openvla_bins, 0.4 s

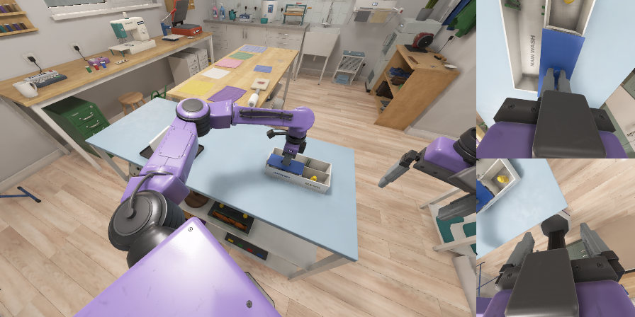R 368 78 333, 0 67 75, 71 52 -47, 94. L 205 12 671, 0 67 75, -42 68 -61, 11. Base. Head 45 48. Camera 599, 0 -67 -75

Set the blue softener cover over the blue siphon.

128 128 128 128 128 128 255 128 133 134 128 128 128 1 128 128 128 128 128
